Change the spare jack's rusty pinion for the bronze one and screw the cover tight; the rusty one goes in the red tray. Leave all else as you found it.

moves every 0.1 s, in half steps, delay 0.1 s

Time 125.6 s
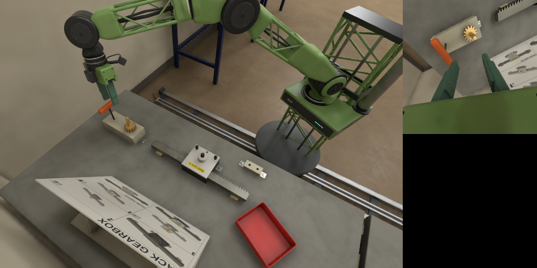C554 R427648384511595472574474438050e532577431

R588506422448546463500
R585508426452548460500
R582508431455552455500
R580506438460556452500
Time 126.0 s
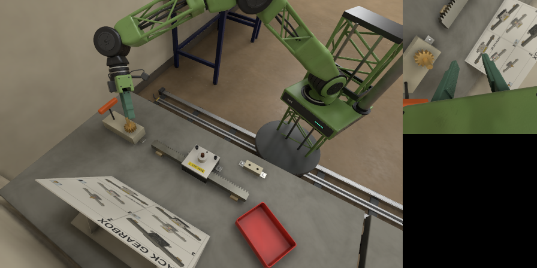C554 R449650365517570430534430438050e544561435

R575506445463556449500
R572508450467558446500
R569512455472560443500
R569512461476560440500
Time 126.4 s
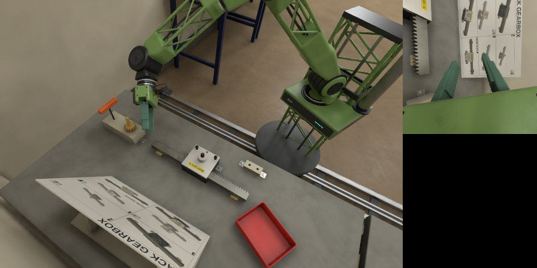C554 R465651353503544410477413456050e553552434

R566514468477562438500
R564518475479562437500
R565518480483564436500
R566520484487564435500
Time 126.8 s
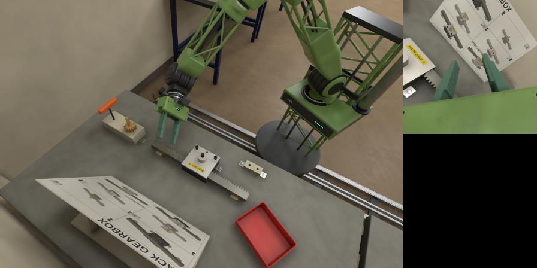C554 R478654347481533408431428488050e562546430

R571522489489564435500
R575528497491568434500
R579530502495566435500
R566532501496554448500
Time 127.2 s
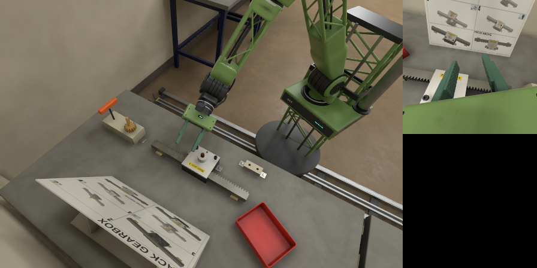C554 R496660345453544423412477541050e583534421

R548532501497540462500
R527528502500524475500
R515520501501510487500
R504514499501504496500
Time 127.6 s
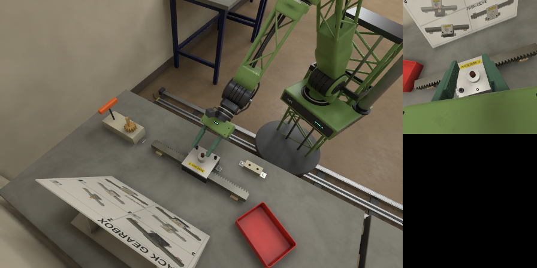C554 R505666346448556436422500563050e588532417

R500510500
hold
R500502500
hold
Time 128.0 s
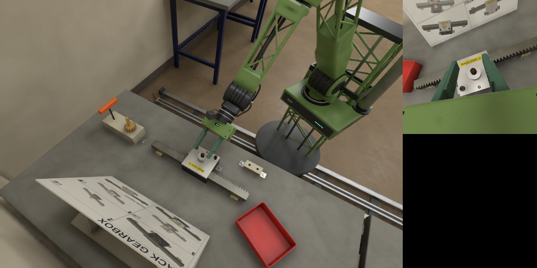C554 R505668346447556436423500564050e588532417

hold
hold
R500512500
R500528500
R500542500
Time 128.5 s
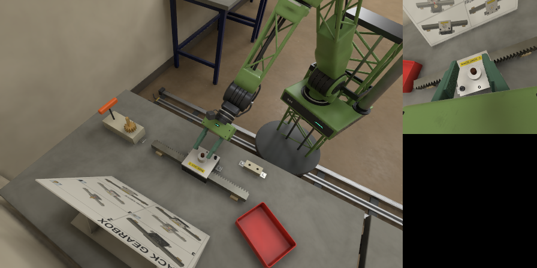C554 R506670346447556436423500564050e586534415

R500546502
R500538502
R500526500
R500510500
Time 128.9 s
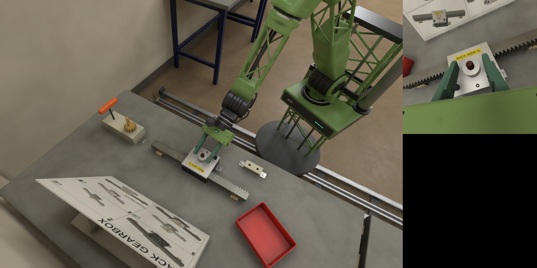C554 R506679346447556436423500564050e580538412

hold
R500500500
R500500500500500500460
R500500500500500500460
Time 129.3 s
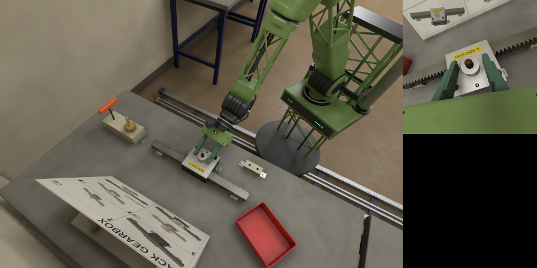C554 R506679346447556436423500564050e580539412

R500500500500500500460
R500500500500500500460
R500500500500500500490
R500500500500500500490
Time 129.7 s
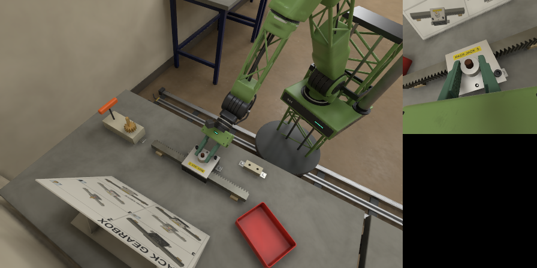C554 R506679346447556436423500564035e580539412

R500500500500500500490
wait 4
R500492500
R500486500
R500482500
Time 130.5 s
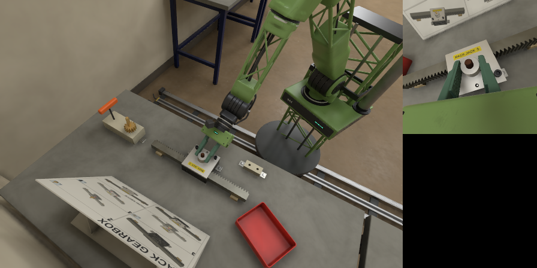C554 R505679346448556436423500564035e581538412

R500484500
R500488500
hold
hold
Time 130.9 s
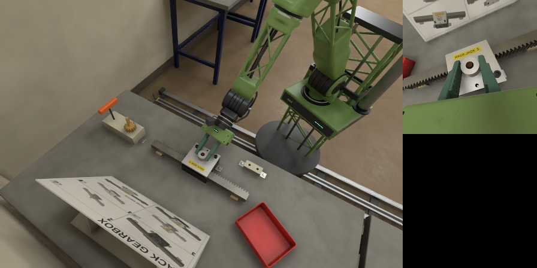C554 R505676346448556436423500564035e582537413

hold
R500488502
R500474502
R502458500
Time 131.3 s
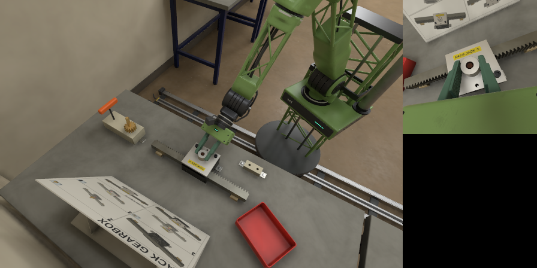C554 R505673346448556436423500564035e584535415

R500448500
R496442507
R488444519
R472460539
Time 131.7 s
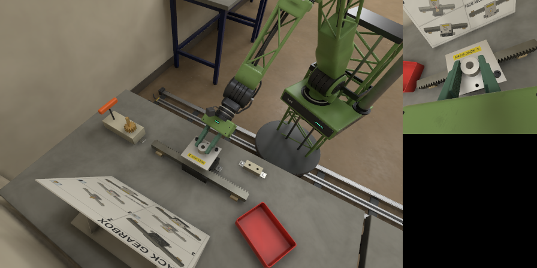C554 R505663347448557436423500564035e590530418

R457474562
R441488582
R436498595
R433506598
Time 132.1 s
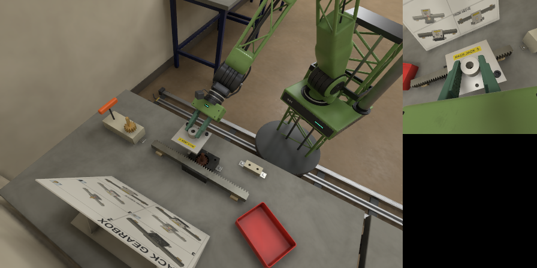C554 R492659365448556436423500563035e587529431

R435512591
R450526574
R465544551
R480562527
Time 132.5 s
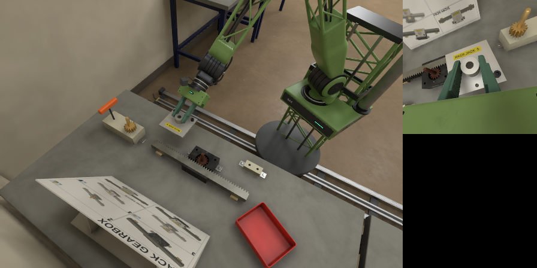C554 R481665381448556436423500563035e576533440

R489576515
R497576505
R500568502
R502552500
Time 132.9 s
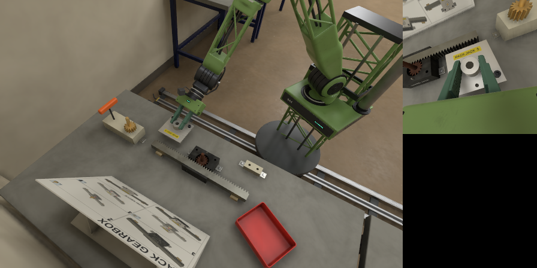C554 R480681383447556436423500564035e564543437

R500538500
R500524500
R500520500
R502514500
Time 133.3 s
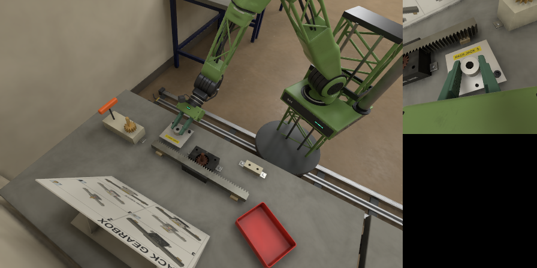C554 R480688382448556436423500564035e559547436

R500510502
R500504502
hold
hold
R500502500500500500515
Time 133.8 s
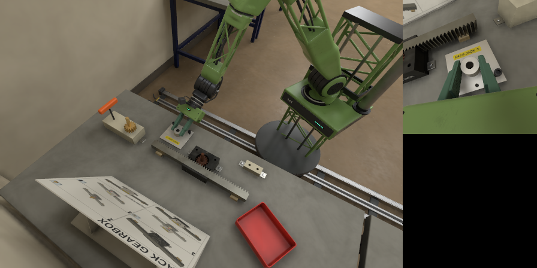C554 R480689383447556436423500564035e558548436

hold
hold
hold
R500498500
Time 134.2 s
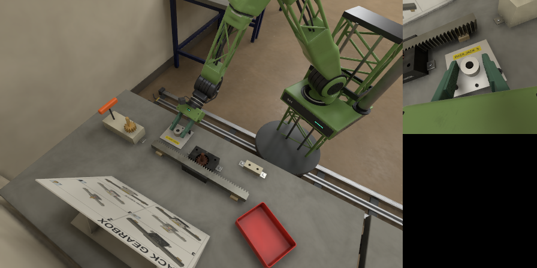C554 R480690383447556436423500564050e557548436

R500490500
R500480500
R500462500
R500444498
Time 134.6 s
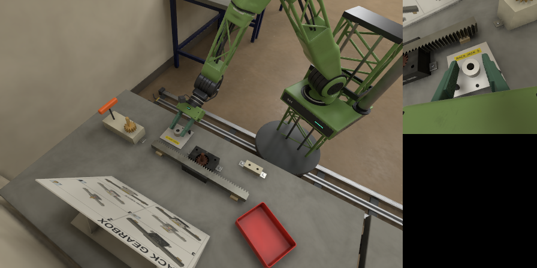C554 R480685383447556436423500564050e561545437

R503434495
R506432492
R512440483
R520452471500500500490
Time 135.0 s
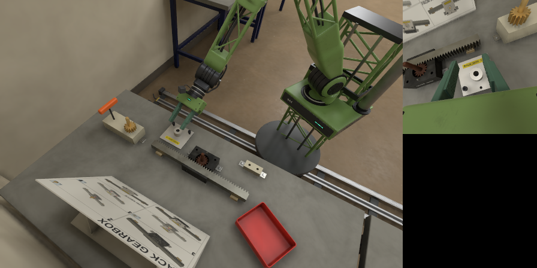C554 R481672381447556436423500564050e569538438

R532468451498500500500
R543480437
R550494423
R553502420
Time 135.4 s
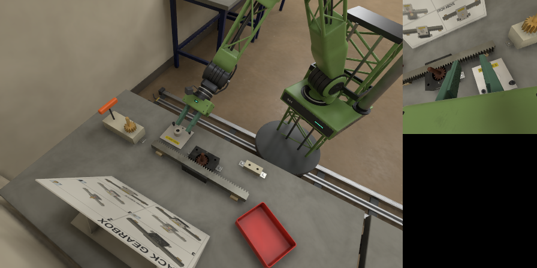C554 R490666367447556436423500564040e580533431

R550506424
R544508434
R538506444
R532504451
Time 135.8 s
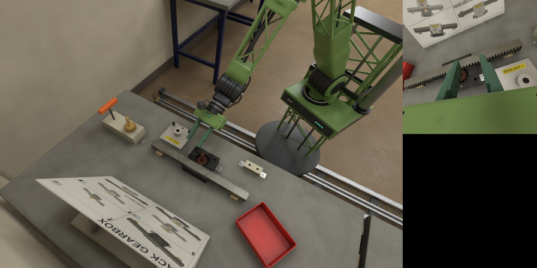C554 R500668353447556436423500564040e585532421

R524504462
R520504471
R514502480
R509500488
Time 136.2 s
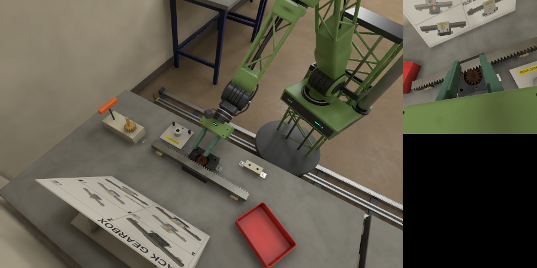C554 R505668346447556436423500564040e587533417

hold
hold
hold
R500500500502500500500
hold
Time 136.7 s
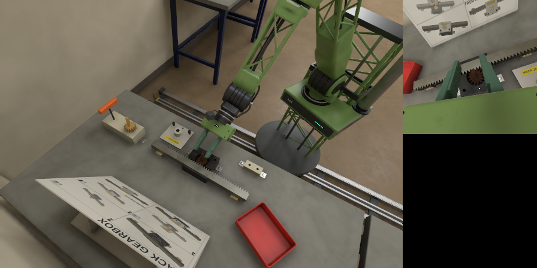C554 R505668345447556436423500564040e587533416

R500500500500500500500
hold
hold
R500512500500500500490
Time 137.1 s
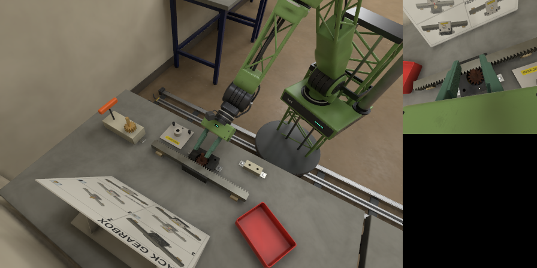C554 R505668345447556436423500564040e587533416

R500526500
R498540499
R500546500
R500540500
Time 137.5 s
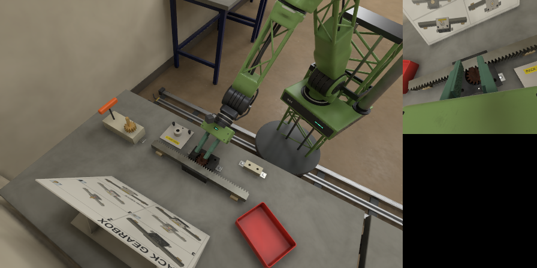C554 R505675345447556436423500564030e582537413

R500524500
R500510502
hold
R500500500
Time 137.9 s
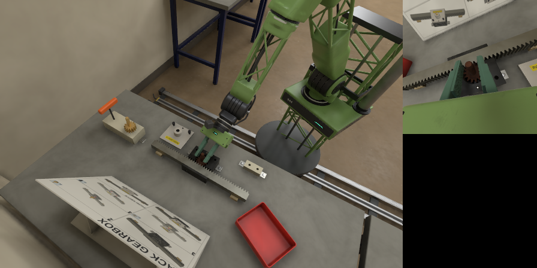C554 R505680345447556436423500564030e580539411

R500500500500500500470
hold
hold
hold
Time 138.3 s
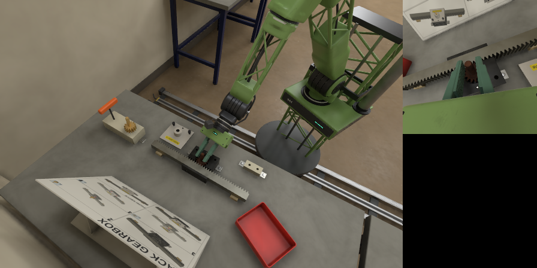C554 R505680345447556436423500564014e579539411

hold
hold
hold
hold
R500490500
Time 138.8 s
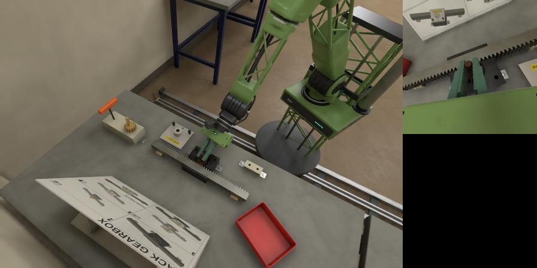C554 R505680345447556436423500564013e579539411

R500478500
R500466500
R500458500
R500454500
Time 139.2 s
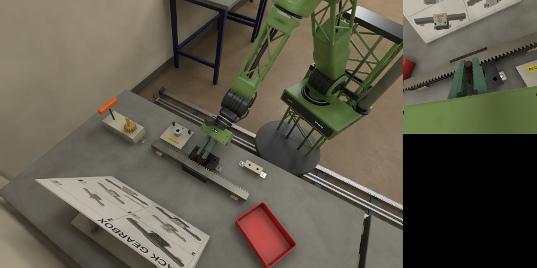C554 R505673345447556436423500564013e584535414

R502454500
R506456492500498500500
R516450482498494500500
R530456462498488500500
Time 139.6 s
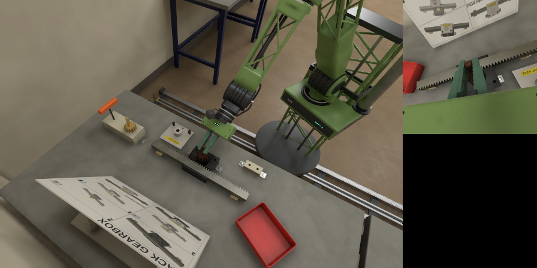C554 R506665344448556435422500563013e589531417

R546464442499482502500
R567480416499476502500
R580492403498470500500
R586498395498466500500
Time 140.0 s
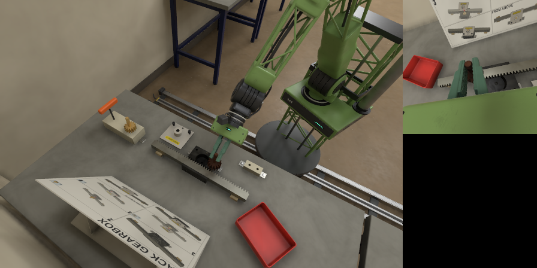C554 R520658326460555427412500548013e598529413

R587498397498466500500
R587500397498468500500
R585502400500468500500
R578500405500470500500
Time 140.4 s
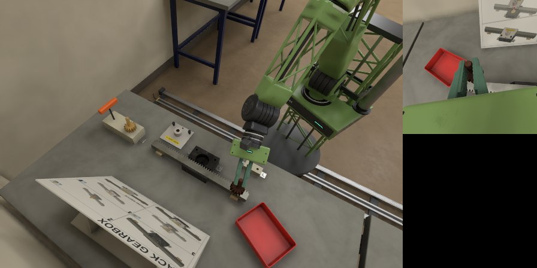C554 R537659307476554419404500528013e601530405

R574500415500472500500
R569502420502474500500
R563506428502476500500
R549510445500482500500
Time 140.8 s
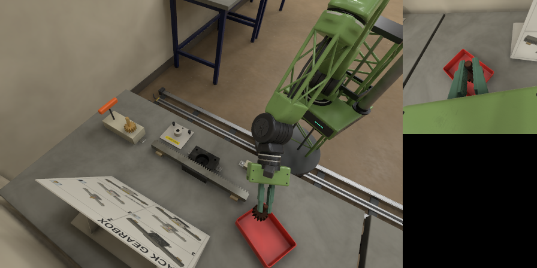C554 R553659288493556417400500508013e604533396

R532514464500488498500
R518514479500492500500
R508516490500496500500
R503510497500498500500
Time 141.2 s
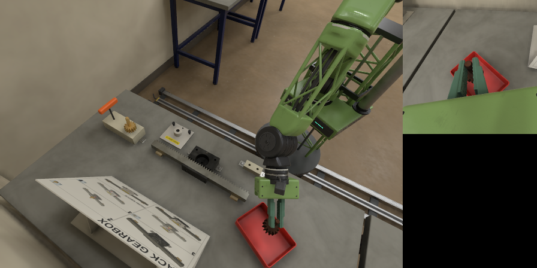C554 R559663281500556417400500499013e604537388

R502506500
hold
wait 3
R500500500
hold
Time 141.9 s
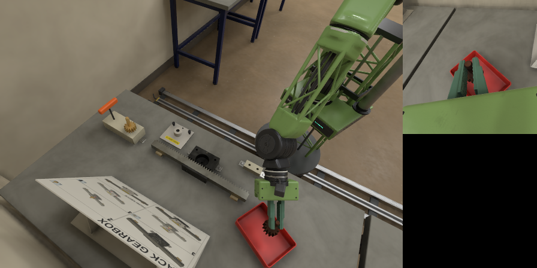C554 R559664280501556417400500499013e604537388

hold
hold
R500506500
R500518502
R500534500
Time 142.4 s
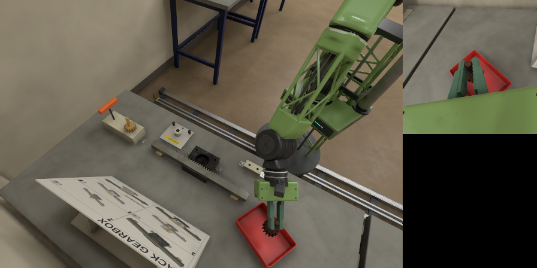C554 R559666280501556417400500499013e603538387

R500544500
R500546500
R500538502
R500528500
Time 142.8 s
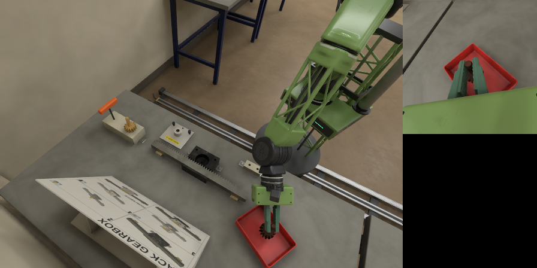C554 R559675280501556417400500499013e599543382

R500518500
R500510502
R500510502
R500506500
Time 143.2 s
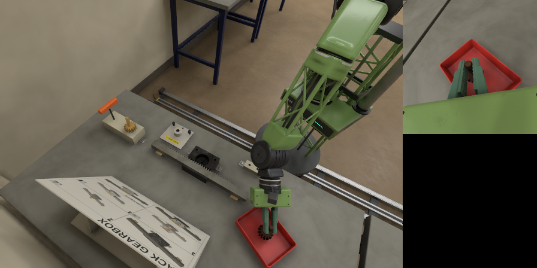C554 R559679280501556417400500499013e598545380

hold
hold
hold
R500500500500500500523
hold
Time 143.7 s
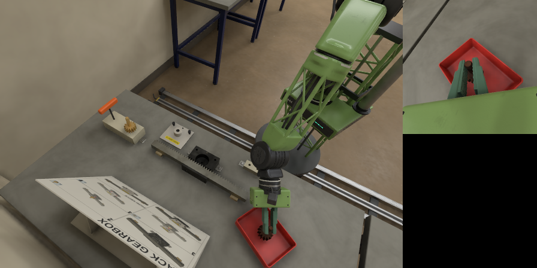C554 R559679280501556417400500499013e597545380

hold
hold
hold
hold
R500494500
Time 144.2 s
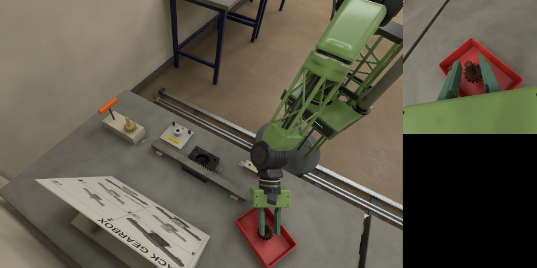C554 R559679280501556417400500499036e597545380

R500484500
R500466500
R500450500
R497438503
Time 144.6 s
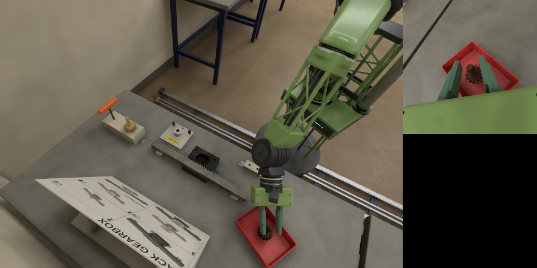C554 R559672280501556417400500499036e600541384

R491438506500502500500
R477444516500506500504
R460454530498510500500
R435468548498516500500
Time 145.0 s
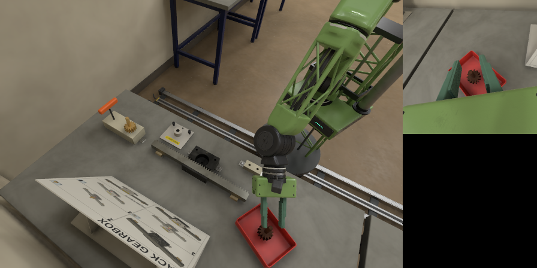C554 R554660284497556417400500503040e604535392

R409482569499522502500
R394492581499526502500
R388496584499528502500
R388498582500528502500
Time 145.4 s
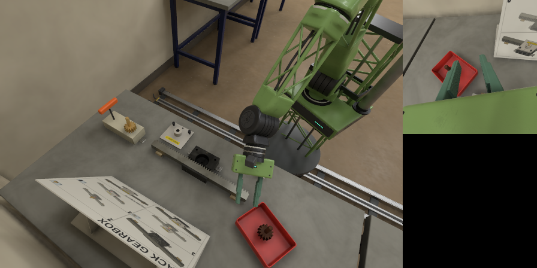C554 R532657300481554418402499521040e598533402

R388500584500528502500
R388500584500528502500
R390500583500528502500
R391498585500526502500
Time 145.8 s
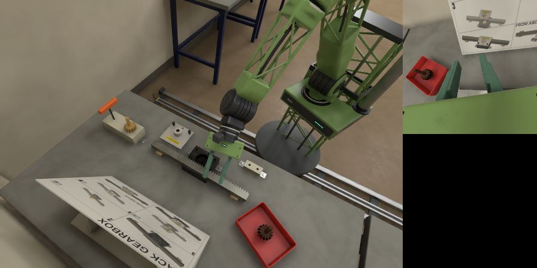C554 R508657319465554424409498541040e590534410

R389498586499526502500
R389498586499528502500
R391500585500528500500
R391500587500528500500
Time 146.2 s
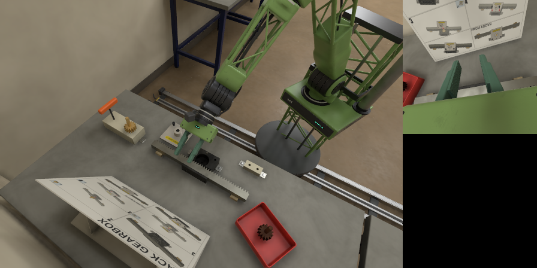C554 R484657338450554432419498558040e581536418

R391502587500528500500
R391500585500528500500
R391498585500528500500
R395500584500526500500
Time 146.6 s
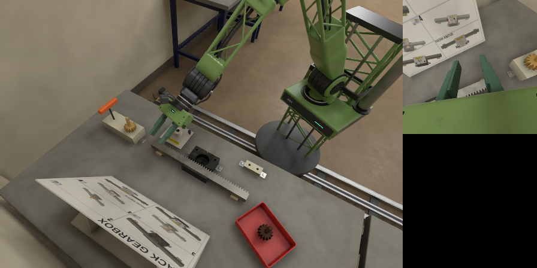C554 R460657357438554443432498573040e572539425

R400500581500524498500
R407498575500522498500
R414500570500522500500
R425504559500520500500
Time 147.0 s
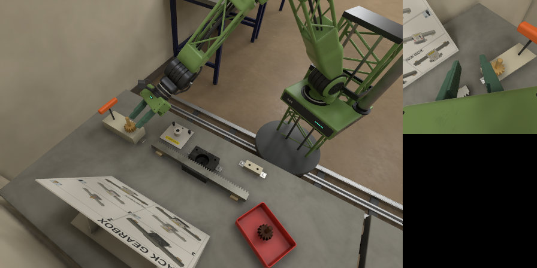C554 R439657374430555454445500584040e564544431

R441508547500514500500
R458512532500510500500
R476514518500506500500
R490510509
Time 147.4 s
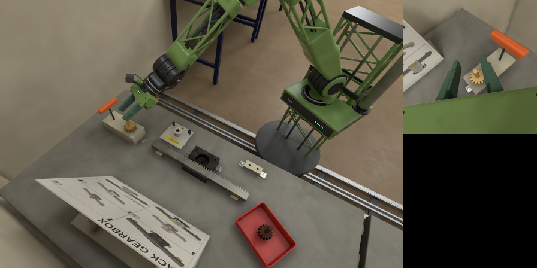C554 R430659381427555460452500588040e559547432

R497508503500502500500
R498506500
R500502500
hold
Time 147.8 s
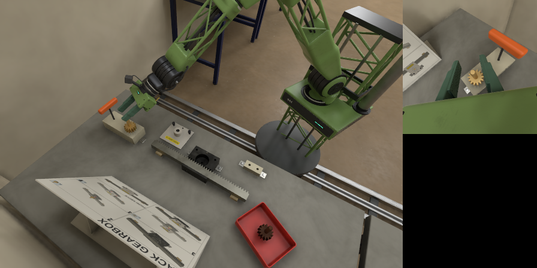C554 R429660382426555460453500588040e558548432

hold
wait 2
R500512500500500500490
R500526500
R500542498
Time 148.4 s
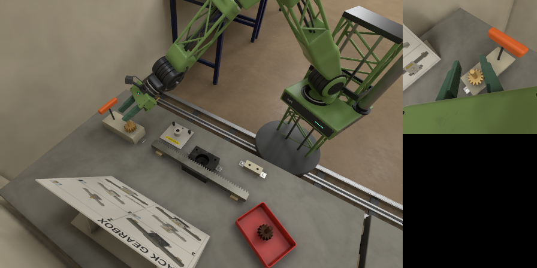C554 R429663382426555461453500588031e556550432

R501546498
R502536500
R502522500
R500512500
